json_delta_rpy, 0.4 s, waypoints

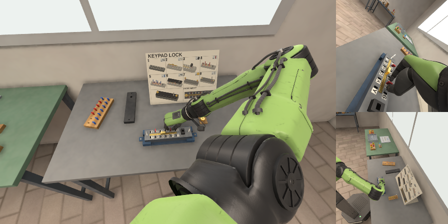R 360 -337 59, 18 -4 -98, 69 72 10, 4, tips 15 33 124, 16 60 126, 7 44 65, -10 42 58. Base. Head -46 52. Camera 103 -54 676, 43 -45 -78, -72 -70 0

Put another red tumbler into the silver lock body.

{"arm": {"position": {"x": 2.1, "y": 1.2, "z": 52.8}, "rotation": {"roll": 0.1, "pitch": 0.2, "yaw": 0.2}, "grip": 0.03, "thumb": {"thumb_x": 0.4, "thumb_y": 0.0, "thumb_z": 0.4}, "index": {"index_x": -0.8, "index_y": -0.5, "index_z": -0.6}, "middle": {"middle_x": 0.0, "middle_y": -1.0, "middle_z": 5.0}, "ring": {"ring_x": 0.0, "ring_y": -2.4, "ring_z": 6.7}}}
